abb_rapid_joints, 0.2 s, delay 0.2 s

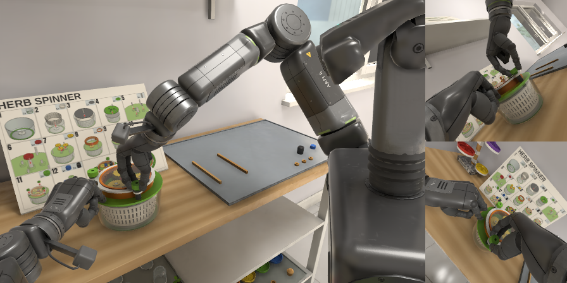R joints 154 13 -129 105 100 -62 95, 513 -54 130, 0 0 -100, 96 -27 0, 15, tips 13 30 124, 25 59 126, 5 61 125, -10 42 56, -22 42 51. L joints 102 38 -102 84 13 34 76, 578 -8 96, 15 -76 -64, -11 63 -77, 0, tips 21 -44 80, 17 -51 125, 6 -44 74, -10 -40 66, -22 -39 60. Torso joints 176. Base. Camera 182 385 467, 30 -86 -40, -94 -34 2
T_ROB_R: MoveAbsJ [154.3,12.5,-129.3,104.9,99.9,-61.7,95.4], vmax, fine, tool0;
T_ROB_R: g_MoveTo 14.6;
T_ROB_R: Set_thumb [13.1,30.5,123.7];
T_ROB_R: Set_index [24.8,58.9,125.7];
T_ROB_R: Set_middle [4.9,61.4,125.5];
T_ROB_R: Set_ring [-10.3,42.2,56.0];
T_ROB_R: Set_little [-22.1,42.2,50.8];
T_ROB_L: MoveAbsJ [102.1,37.7,-101.6,84.5,13.1,33.5,75.5], vmax, fine, tool0;
T_ROB_L: g_MoveTo 0.0;
T_ROB_L: Set_thumb [20.8,-44.0,80.3];
T_ROB_L: Set_index [16.7,-50.9,125.3];
T_ROB_L: Set_middle [6.3,-43.7,74.3];
T_ROB_L: Set_ring [-10.1,-39.9,66.4];
T_ROB_L: Set_little [-22.4,-39.0,59.6];
Set_torso [176.2];
Set_base [0.0,0.0,0.0];

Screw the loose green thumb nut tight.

T_ROB_R: MoveAbsJ [141.3,3.2,-119.3,84.8,107.8,-98.7,132.4], vmax, fine, tool0;
T_ROB_R: g_MoveTo 0.0;
T_ROB_R: Set_thumb [18.7,59.4,111.8];
T_ROB_R: Set_index [20.8,44.1,118.9];
T_ROB_R: Set_middle [5.0,45.5,118.1];
T_ROB_R: Set_ring [-10.5,42.4,55.9];
T_ROB_R: Set_little [-21.7,42.2,50.7];
T_ROB_L: MoveAbsJ [101.9,37.7,-101.7,84.4,12.9,33.4,75.4], vmax, fine, tool0;
T_ROB_L: Set_thumb [20.7,-44.1,80.3];
T_ROB_L: Set_index [16.7,-48.9,124.3];
T_ROB_L: Set_middle [6.2,-43.5,74.4];
T_ROB_L: Set_ring [-9.9,-40.6,66.8];
T_ROB_L: Set_little [-22.3,-39.0,59.5];
Set_base [0.0,0.1,0.0];
